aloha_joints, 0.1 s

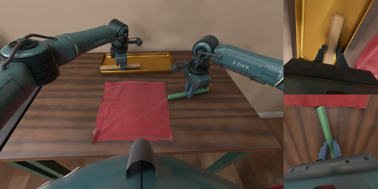R joints 74 40 -79 91 -102 91 -56, 499 -200 12, -1 0 -100, 97 26 -1, 16. L joints 86 6 -95 40 -100 72 -46, 672 97 25, 27 5 -96, -95 -12 -27, 33. Torso joints 331. Base. Head 0 48. Camera 108 0 437, 67 0 -74, 0 -100 0
[1.497, 0.097, -1.666, 0.699, -1.745, 1.255, -0.798, 0.30, 1.294, 0.704, -1.382, 1.586, -1.776, 1.586, -0.973, 0.14, 0.331, 0.000, 0.000, 0.000, 0.000, 0.837]

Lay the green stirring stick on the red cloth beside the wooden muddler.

[1.497, 0.097, -1.666, 0.699, -1.744, 1.255, -0.798, 0.00, 1.293, 0.703, -1.384, 1.582, -1.776, 1.586, -0.974, 0.00, 0.331, 0.000, 0.000, 0.000, 0.000, 0.837]
